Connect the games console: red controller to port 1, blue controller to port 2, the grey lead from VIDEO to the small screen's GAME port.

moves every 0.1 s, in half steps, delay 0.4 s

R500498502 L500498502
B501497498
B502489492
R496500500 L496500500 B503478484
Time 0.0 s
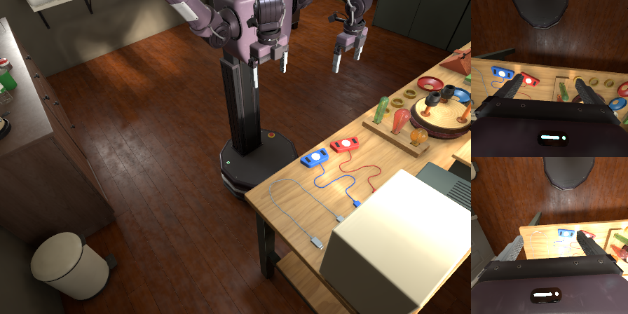C548 R512637448500600500580500560110e439562472 L587658490500600500580500560110e613577560

B505468476
B507459469
B507451464
B508445461
B508442458
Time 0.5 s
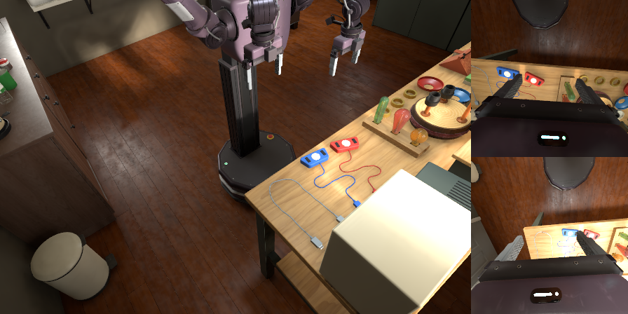C548 R505637444499600500582501558110e434562470 L581658484499600500582501558110e610577553

B508442457
B508442457
L500498504 B508445459
B507449462
B506456467
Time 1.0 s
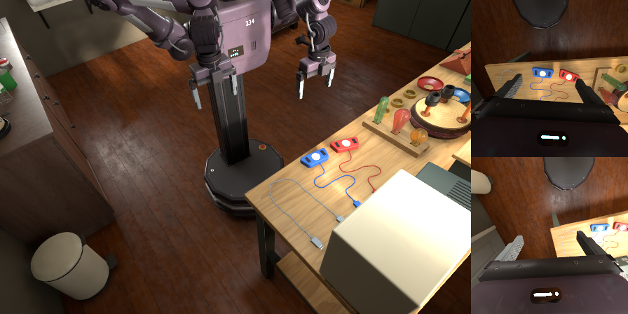C548 R465637423500600500589500545110e402562461 L547658451500600501589500545110e588577519

B505464474
B504474481
B503484488
hold
hold
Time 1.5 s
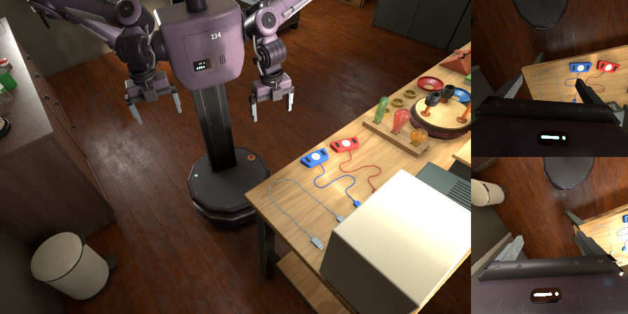C548 R424637410500600500595499531110e366562457 L510658426500600501595499531110e559577486

hold
hold
hold
hold
hold
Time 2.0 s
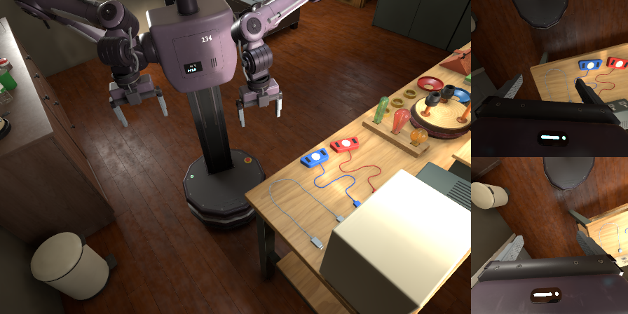C548 R417637408500600500596500529110e357562457 L503658422500600500596500529110e551578478

hold
hold
hold
L498500498498502502500
L496502490496504506500
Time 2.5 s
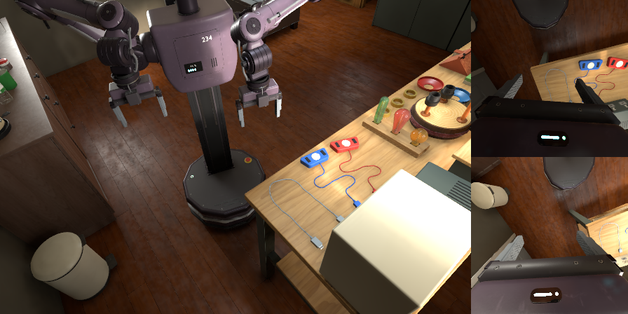C548 R417637408500600500596500529110e357562457 L502658422500600500596500529110e551577478

L493506480494508510500e512522491
L491510468493512514500e519534487
L492514458489514519500e526544489
L496514448485514523500e530552493
L503518440481514525500e534562496
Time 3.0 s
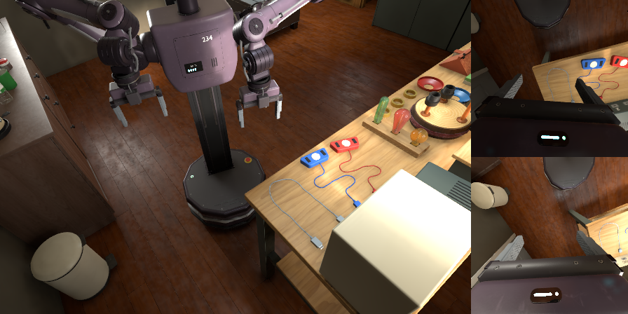C548 R417637408500600500596500529110e357562457 L502658420497600499596503526110e552578478

L515520431477512525500e538570500
L531524424473510521500e538576506
L552532423469504517500e537578514
L575540426469500513500e537580524
L599548431468494507500e534576532
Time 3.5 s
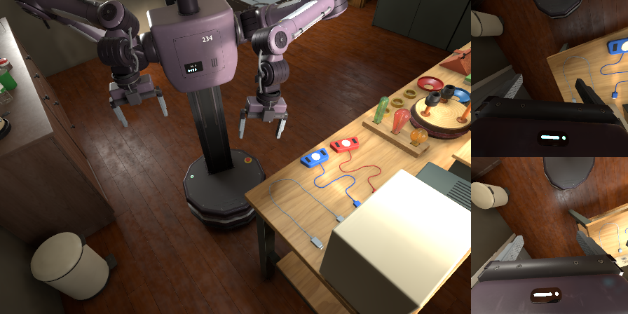C548 R417637408500600500596500529110e357562457 L501663405476596487596525511110e559591476

L623558442470490499500e530572539
L642564459474486491500e524572541
L657570479477482485500e522562549
L666574496483482481500e516554551
L667572516487482477500e514544549
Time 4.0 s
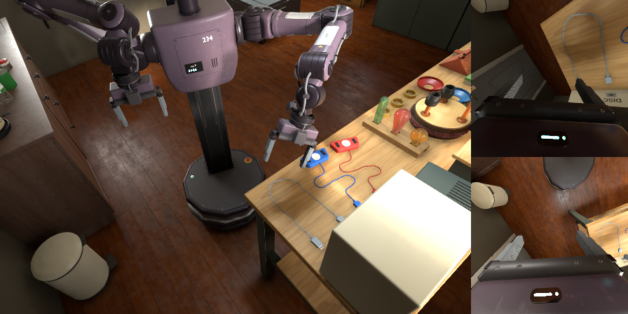C548 R417637408500600500596500529110e357562457 L521674385465586461592538501110e569612481

L662568533493482472500e510536548
L650560543497482472500e508528544
L630550548499486474500e506520538
L610538549501488478500e503516532
L586526544503490482500
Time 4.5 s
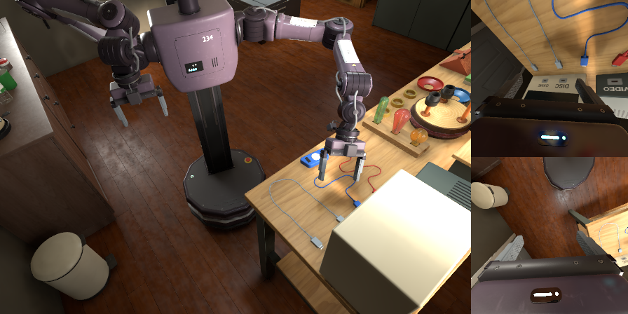C548 R417637408500600500596500529110e357562457 L566694383487582444597522511110e575627495

L556518533503494488500
L529508519502496492500
L508502506
hold
hold
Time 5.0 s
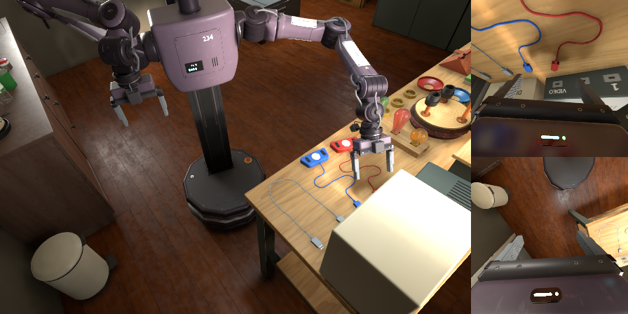C548 R417637409500600500596500529110e357562456 L597706396510583445598502522110e577632506

hold
hold
hold
L496496502
L494494502
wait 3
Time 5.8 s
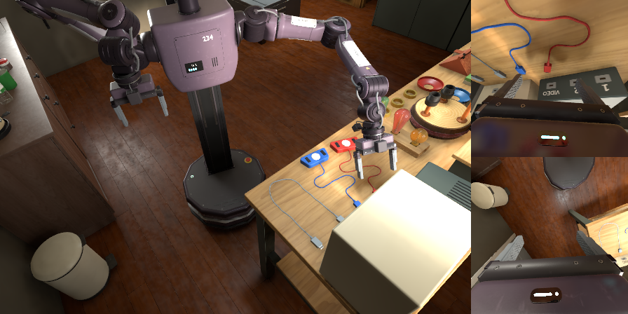C548 R417637408500600500596500529110e357562456 L600707397513583446597500523110e577632507

L498512492500502500460
L499526480500502500460
L499534474500502500460
L499536472500504500500
L499538472
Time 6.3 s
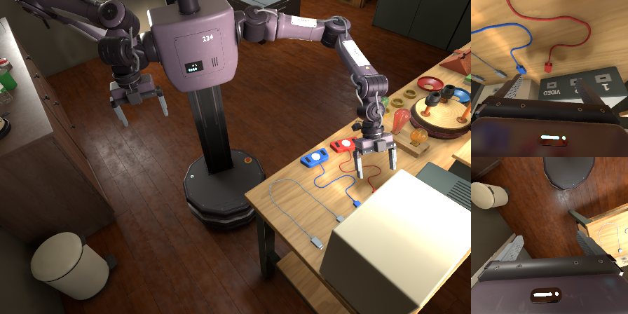C548 R417637408500600500596500529110e357562456 L599707397513583446597500523110e577632507

L499536474500500500460
L501530480498500498460
L501522484498500498466
L500510492
hold
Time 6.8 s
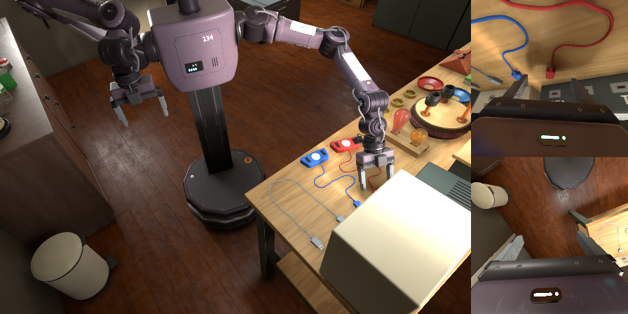C548 R417637408500600500596500529110e357562456 L600717389511583446598500520080e574637498

hold
L498498502500500500461
L498498502
hold
hold
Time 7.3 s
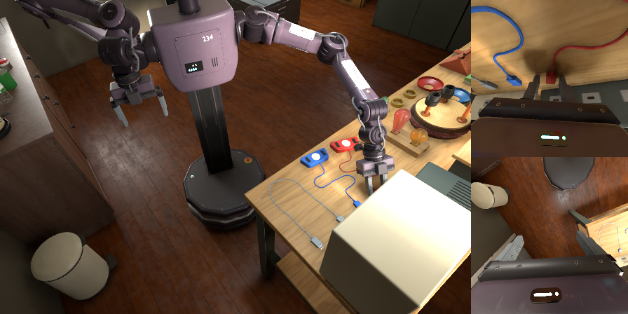C548 R417637408500600500596500529110e357562456 L600722386511583445598500520039e572640493

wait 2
L498480502
L500460504500498500500
L506446510500492500500
L513440517500484500500
L527448531500474500500
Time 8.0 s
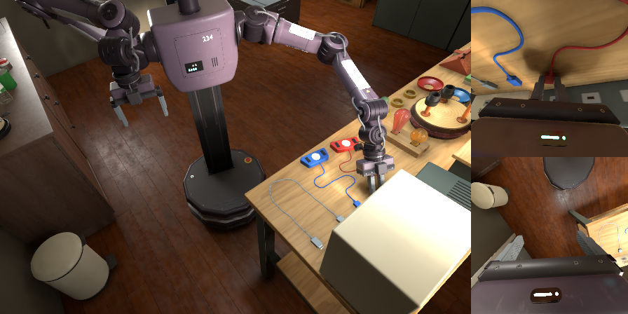C548 R417637408500600500596500529110e357562456 L600722386511583445598500520020e572640493

L538464542500470500500
L544480550500468500500
L547494554500468500500
L549502554500468500500
L549508554500468500500
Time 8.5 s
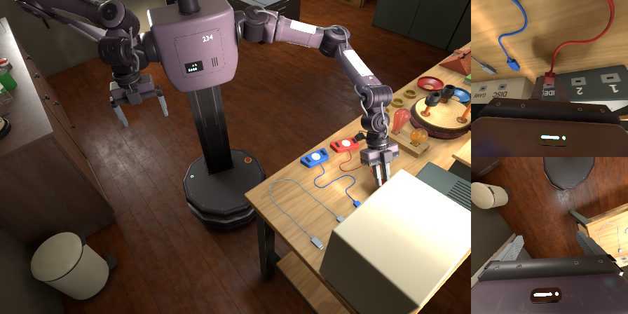C548 R417637408500600500596500529110e357562456 L604709390518583447595500532020e575636499

L546516550500476500500
L544522540500484498500
L541522516500492498500
L534520494
L521512485e494506466
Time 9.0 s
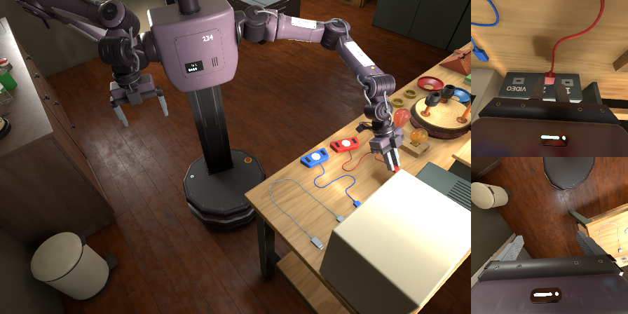C548 R417637408500600500596500529110e357562456 L617708404533583455580500559020e577634507

L511504487
L506500492
L502500498
L500498500
hold
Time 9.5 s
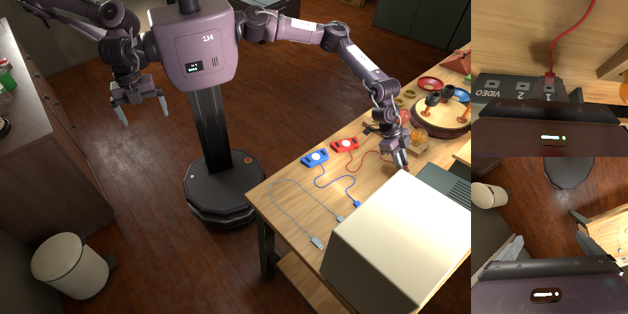C548 R417637408500600500596500529110e357562456 L628714407536583458576500565020e576636505

L498498500
hold
hold
L500496498
L504494496
L506494494
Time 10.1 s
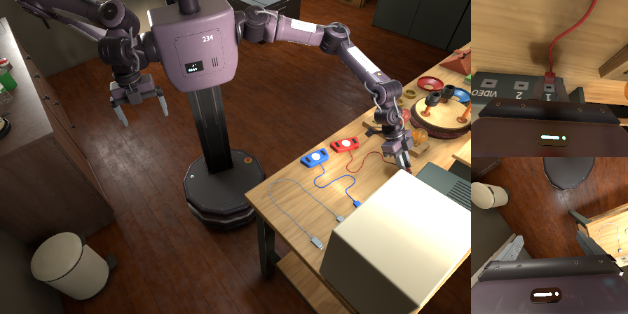C548 R417637408500600500596500529110e357562456 L629715406537583458576500565020e575636503

L506496494
L504496494
L504496492
L506496492
L506496494
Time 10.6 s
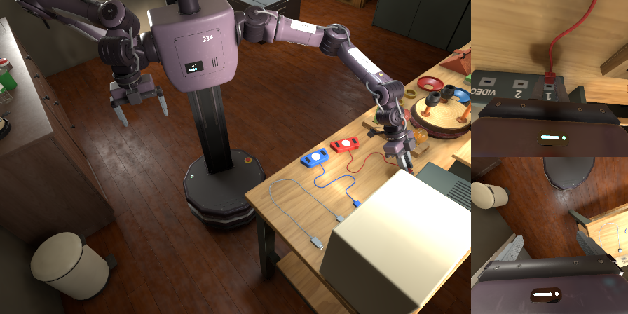C548 R417637408500600500596500529110e357562456 L631714405537583458576500565020e575636501

L504498494
L504498494
L506496492
L508496490
L507498488
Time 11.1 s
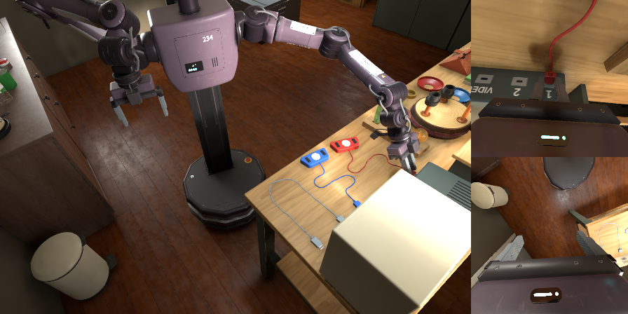C548 R417637408500600500596500529110e357562456 L633714402536583458576500565020e574637497

L509498486
L509498486
hold
hold
L500498498
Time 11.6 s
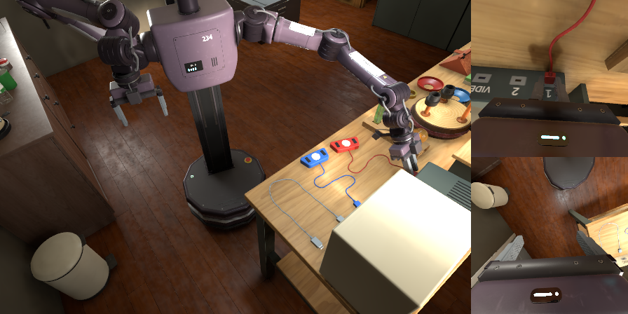C548 R417637409500600500596500529110e357562456 L634714402536584459576500565020e573637494

L494498502
hold
L494496502
hold
hold
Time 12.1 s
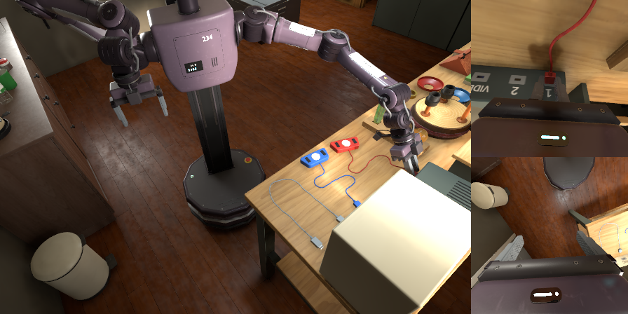C548 R417637408500600500596500529110e357562456 L634714401537583458576500565019e573637493

L494496502500500500519
hold
hold
hold
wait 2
L494490506
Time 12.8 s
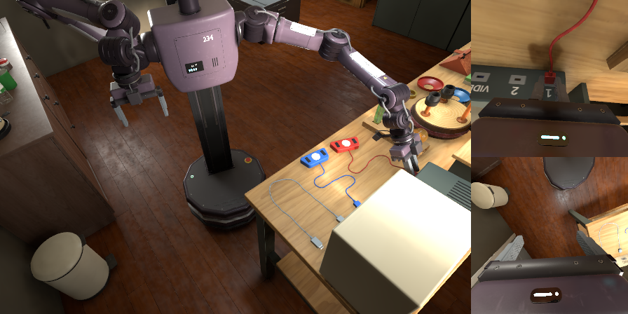C548 R417637408500600500596500529110e357562456 L634714401537583458575500566019e573637495

L485474515
L465458518500502500500
L441450513500506500500
L420456500500512500500
L403474482500516500500
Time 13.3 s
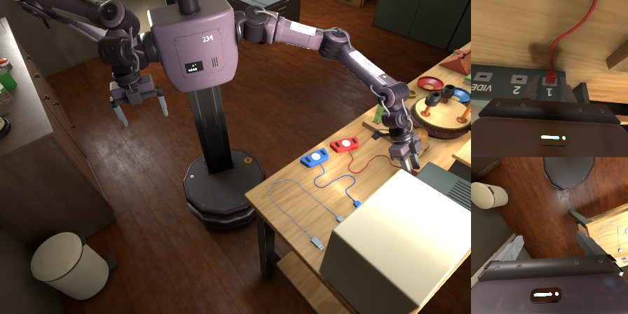C548 R417637408500600500596500529110e357562457 L633713402537583458576500565038e574637496

L394492469500516502500e500498494
L396500463500516502500e497500480
L398500461500518500500
L394502463500518500500
L398506463500516500500
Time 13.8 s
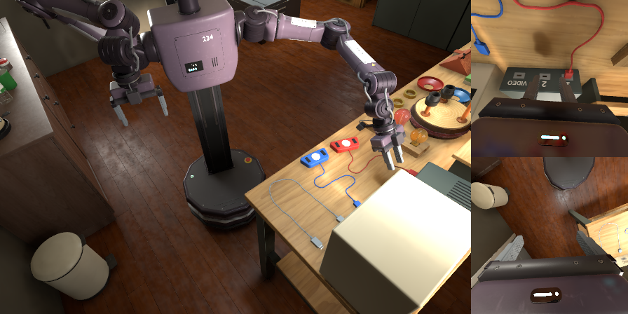C548 R417637409500600500596500529110e357562456 L613703401533583454582500558038e576633506

L408512460500512500500
L430522461500508500500
L462530466
L487528475
L497518488
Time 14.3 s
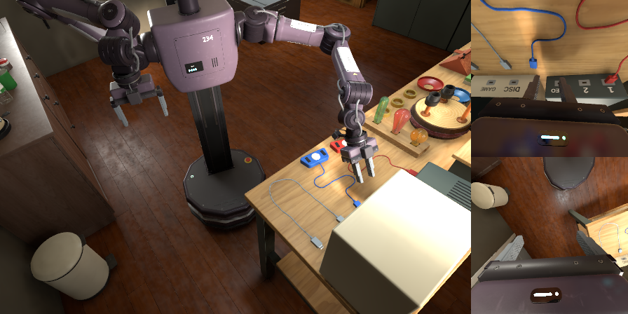C548 R417637409500600500596500529110e357562457 L586705389525583450590500545038e575635500

L500506498
L500500502
hold
hold
hold
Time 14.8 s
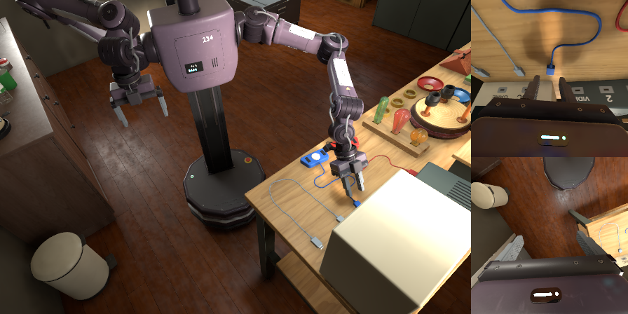C548 R417637408500600500596500529110e357562457 L579712382524583450591500542038e572639491

hold
hold
L500498502
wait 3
L502510494500498500500
L507524486
L509534480e485510471
L509536478e483510469
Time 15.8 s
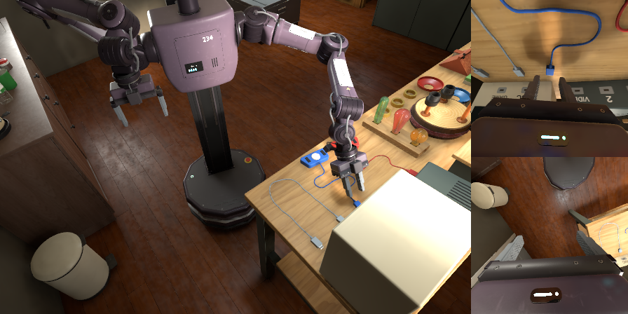C548 R417637408500600500596500529110e357562457 L579712382524583449591500542038e572640491

L507528482
L506522490
L502510496
hold
hold
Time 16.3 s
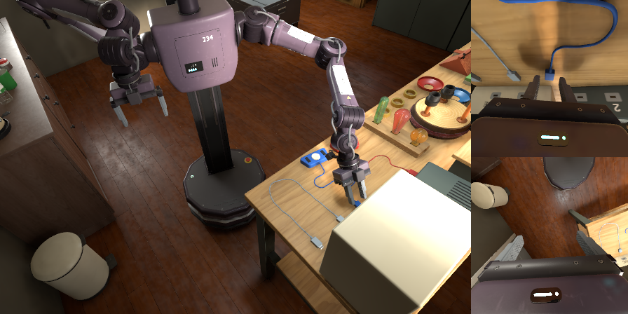C548 R417637408500600500596500529110e357562457 L581719377524583450590500543038e569642486

L498496502500498500461
hold
hold
hold
hold
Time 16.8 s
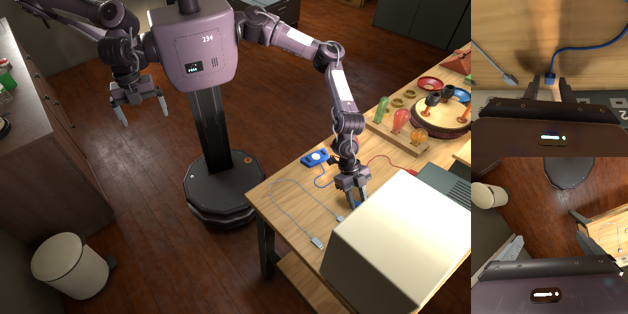C548 R417637408500600500596500529110e357562457 L582722376524583450590500543038e568643484

hold
hold
hold
hold
hold
L500480502
